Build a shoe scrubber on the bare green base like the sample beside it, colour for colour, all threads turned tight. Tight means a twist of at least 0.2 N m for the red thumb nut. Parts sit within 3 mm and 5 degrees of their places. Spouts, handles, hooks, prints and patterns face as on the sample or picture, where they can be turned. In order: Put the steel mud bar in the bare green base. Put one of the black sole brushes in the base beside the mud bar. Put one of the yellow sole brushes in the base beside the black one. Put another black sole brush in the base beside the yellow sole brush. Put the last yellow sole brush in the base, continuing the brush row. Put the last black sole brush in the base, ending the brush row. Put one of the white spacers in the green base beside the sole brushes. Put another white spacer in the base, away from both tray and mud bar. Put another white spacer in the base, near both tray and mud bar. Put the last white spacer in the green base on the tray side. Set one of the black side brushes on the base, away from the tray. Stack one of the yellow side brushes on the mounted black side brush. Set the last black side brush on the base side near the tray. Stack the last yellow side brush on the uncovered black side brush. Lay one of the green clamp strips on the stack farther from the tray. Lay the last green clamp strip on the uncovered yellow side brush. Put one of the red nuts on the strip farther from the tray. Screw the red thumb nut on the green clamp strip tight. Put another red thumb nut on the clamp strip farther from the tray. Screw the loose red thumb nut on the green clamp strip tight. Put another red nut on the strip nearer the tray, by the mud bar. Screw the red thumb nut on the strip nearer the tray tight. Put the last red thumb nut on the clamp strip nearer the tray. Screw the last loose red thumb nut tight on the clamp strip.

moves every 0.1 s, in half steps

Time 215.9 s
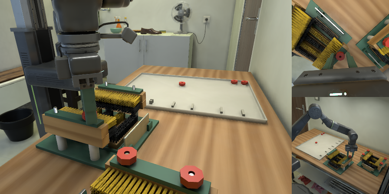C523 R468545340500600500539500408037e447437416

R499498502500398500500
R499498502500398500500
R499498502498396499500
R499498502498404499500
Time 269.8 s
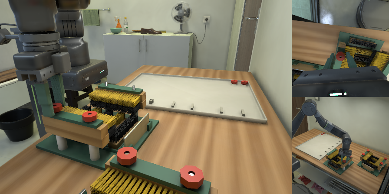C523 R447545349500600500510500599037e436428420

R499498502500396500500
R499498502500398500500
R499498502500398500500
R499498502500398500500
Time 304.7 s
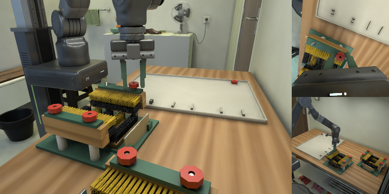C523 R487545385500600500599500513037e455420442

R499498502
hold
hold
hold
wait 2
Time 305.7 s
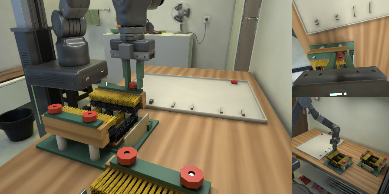C523 R487545385500600500587500450026e455420442

R499498502500608500500
R499498502500608500500
R496498503500608500500
R496498503500608500500
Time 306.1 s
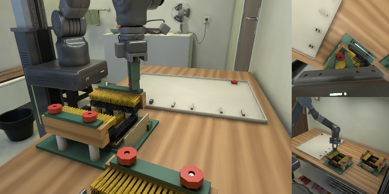C523 R487545385500600500522500402026e455420442

R496498503500608500500
R498498504500608500500
R498498504500608500500
R498498504500608500500
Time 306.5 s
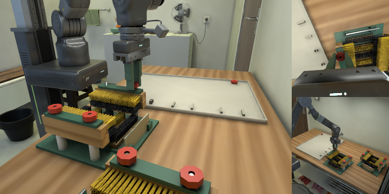C523 R487545385500600500443500418026e455420442

R498498504500608500500
R498498504500608500500
R498498504500608500500
R497498505501608498500
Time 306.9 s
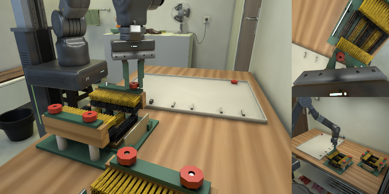C523 R487545385500600500401500486026e455420442

R497498505501608498500
R498498504500608500500
R500498504500608500500
R500498504501608498500
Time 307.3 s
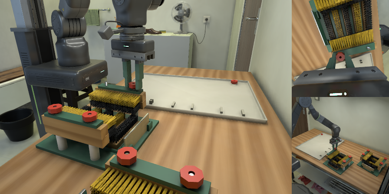C523 R487545385500600500422500563026e455421442

R500496504501608498500
R500496504500608500500
R500496504500608500500
R500496504501608498500
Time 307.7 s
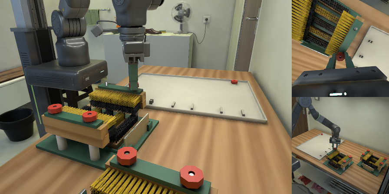C523 R487545385500600500493500600026e455421442

R500496504500608500500
R501496503500600500500
R501496503500562500500
R501496503498522499500
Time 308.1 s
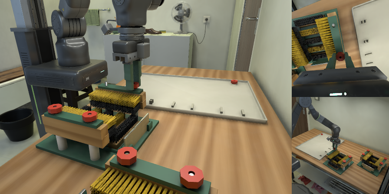C523 R487545385500600500550500587026e455421442

hold
hold
R501496503500500500511
hold
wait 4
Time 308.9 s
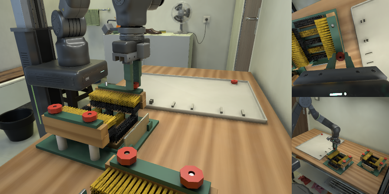C523 R487545385500600500551500586026e455421442

hold
hold
hold
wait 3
R496500503
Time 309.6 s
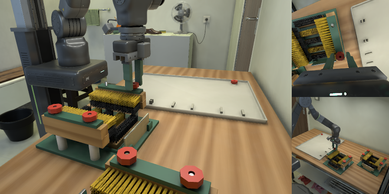C523 R487545385500600500550500586037e455420442

hold
hold
hold
R499496502498456499500
R499496502498412499500
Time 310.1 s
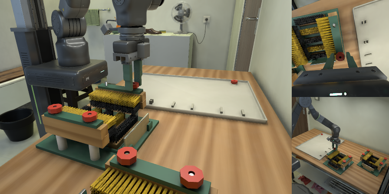C523 R487545385500600500538500592037e455420442

R499498502500398500500
R499500502500398500500
R497498501500398500500
R496498503500396500500
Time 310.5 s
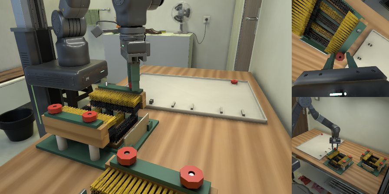C523 R487545385500600500462500593037e455420442

R499498502500396500500
R499498502500398500500
R499498502500398500500
R498498504500398500500
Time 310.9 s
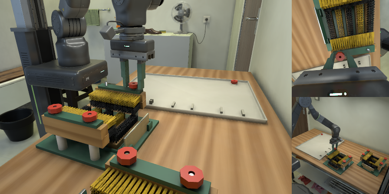C523 R487545385500600500408500538037e455420442

R498498504500398500500
R499498502500398500500
R499498502500396500500
R499498502500396500500
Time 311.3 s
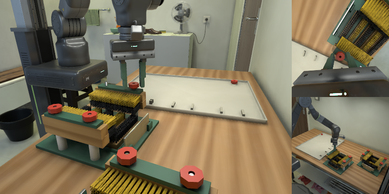C523 R487545385500600500408500462037e455420442

R499498502500398500500
R499498502498398499500
R496498503498398499500
R496498503500398500500
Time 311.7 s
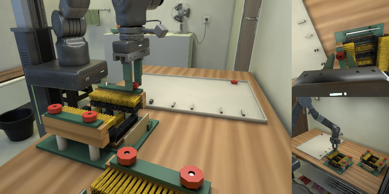C523 R487545385500600500461500408037e454420442

R499498502500398500500
R499498502500396500500
R499498502500396500500
R499498502498398499500
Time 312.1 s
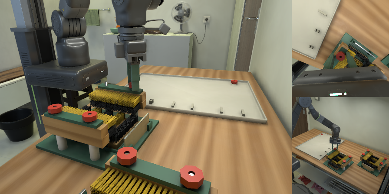C523 R487545385500600501538501408037e455420442

R499498502498398499500
R498498504500398500500
R498498504500398500500
R499498502498396499500
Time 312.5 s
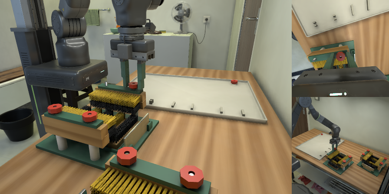C523 R487545385500600501592500461037e455420442

R499498502498396499500
R499498502500404500500
R499498502500442500500
R497498501500480500500
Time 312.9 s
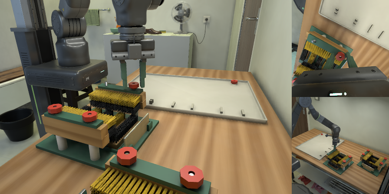C523 R487545385500600500597500525037e455420442

hold
R498498504500502500478
hold
hold
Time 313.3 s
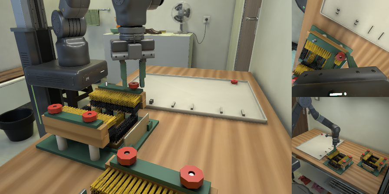C523 R487545385500600500597500526037e455420442

hold
hold
hold
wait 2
R497498501498542499500
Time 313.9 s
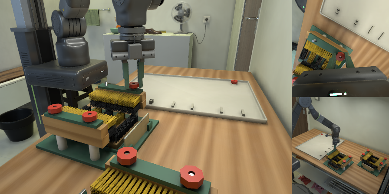C523 R487545385500600500597500526026e455420442

R497498501500586500500
R497498501500602500500
R497498501500604500500
R497498501500604500500
